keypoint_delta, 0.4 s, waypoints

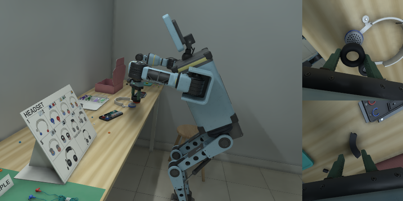R -79 490 2149, -1 100 0, -43 -1 -90, 44. L -64 511 1664, 0 100 -1, -62 1 79, 59. Base. Camera 586, 3 30 95, 99 -10 0

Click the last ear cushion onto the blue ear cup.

R500500500500500500500500500 L484514486506500492494501507 B500500500
